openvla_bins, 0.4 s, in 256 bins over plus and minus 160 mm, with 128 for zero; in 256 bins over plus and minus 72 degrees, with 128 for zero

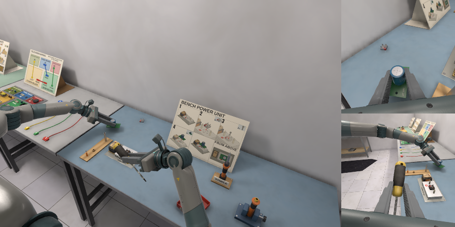R -176 184 888, -80 10 59, 55 -26 80, 26. L -377 61 1405, 76 39 52, 25 57 -78, 34. Base. Camera 938, 5 -82 -58

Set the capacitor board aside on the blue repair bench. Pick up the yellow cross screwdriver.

83 118 125 132 120 125 33 127 137 135 128 128 128 47 128 128 128
